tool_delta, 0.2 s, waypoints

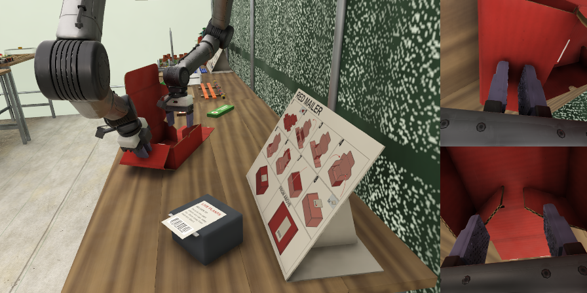R -165 392 1177, 0 100 -2, -95 1 31, 67. L -253 396 927, 15 88 44, 28 -47 84, 16. Base. Camera 1277, -2 39 92, 100 4 0

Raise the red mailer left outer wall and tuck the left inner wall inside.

R493498512499498500502 L499520508503501500535 B500500500
